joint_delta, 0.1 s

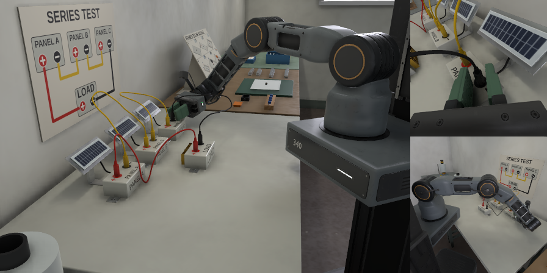R joints 75 78 57 71 87 44, 373 -476 62, 86 44 -27, 45 -89 0, 23. Torso joints 527. Base. Camera 677 650 427, -32 -88 -36, -94 35 -1

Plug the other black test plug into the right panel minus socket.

R519500494485507502500 B500500500
